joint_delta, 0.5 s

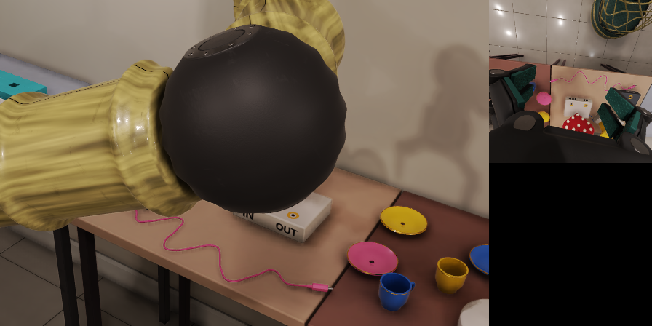R joints 151 63 37 119 -67 -83 43, 593 -375 363, 0 0 -100, 0 100 0, 112. Torso joints 660. Camera -52 -895 819, 66 55 -52, 66 -75 5

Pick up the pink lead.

R501501500501499500500500
